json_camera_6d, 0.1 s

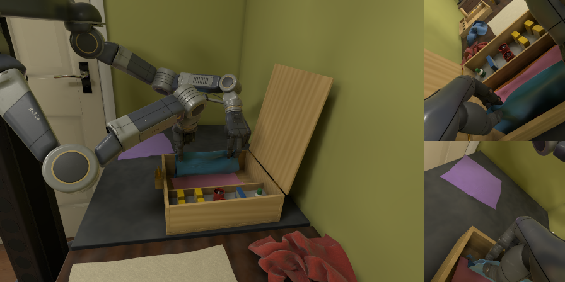R -106 43 793, -5 91 40, -21 -40 89, 2, tips 14 25 124, 19 39 121, 6 45 63, -10 43 56, -22 42 51. L 66 41 828, -5 91 40, -22 -40 89, 0, tips 17 -45 122, 26 -58 127, 6 -62 123, -10 -43 56, -22 -42 51. Base. Camera 469, 5 -91 -40
{"right": {"position": [-0.106, 0.043, 0.793], "rotation": [-0.975, 0.039, -0.218, -0.215, -0.402, 0.890], "gripper": 0.002, "thumb": [0.014, 0.025, 0.124], "index": [0.019, 0.039, 0.121], "middle": [0.006, 0.045, 0.063], "ring": [-0.010, 0.043, 0.056], "little": [-0.022, 0.042, 0.051]}, "left": {"position": [0.066, 0.041, 0.828], "rotation": [-0.974, 0.043, -0.221, -0.219, -0.401, 0.889], "gripper": 0.000, "thumb": [0.017, -0.045, 0.122], "index": [0.026, -0.058, 0.127], "middle": [0.006, -0.062, 0.123], "ring": [-0.010, -0.043, 0.056], "little": [-0.022, -0.042, 0.051]}, "base": [0.000, 0.000, 0.000]}

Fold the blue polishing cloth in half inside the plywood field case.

{"right": {"position": [-0.104, 0.054, 0.784], "rotation": [-0.975, 0.039, -0.218, -0.215, -0.401, 0.891], "gripper": 0.000, "thumb": [0.017, 0.040, 0.121], "index": [0.020, 0.032, 0.117], "middle": [0.006, 0.045, 0.063], "ring": [-0.010, 0.043, 0.056], "little": [-0.021, 0.041, 0.051]}, "left": {"position": [0.069, 0.051, 0.819], "rotation": [-0.974, 0.043, -0.221, -0.220, -0.400, 0.890], "gripper": 0.000, "thumb": [0.018, -0.064, 0.113], "index": [0.021, -0.041, 0.120], "middle": [0.006, -0.056, 0.121], "ring": [-0.010, -0.043, 0.055], "little": [-0.021, -0.041, 0.051]}, "base": [0.000, 0.000, 0.000]}
